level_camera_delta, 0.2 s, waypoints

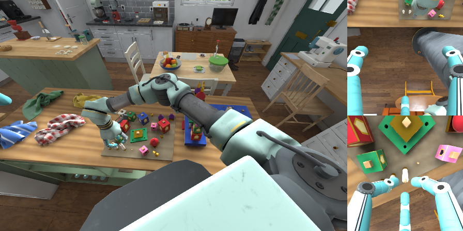R -290 558 294, 0 100 0, 45 0 -89, 28, tips 0 -22 146, 19 11 146, -19 11 146. L -383 138 119, 0 100 0, 90 0 44, 142, tips 0 82 147, 71 -41 147, -71 -41 147. Base. Head -26 49. Camera 670, 0 76 65, 100 0 0

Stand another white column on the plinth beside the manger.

R500506500500500500499t500499500i500500500m500500500 B500500500 E501500
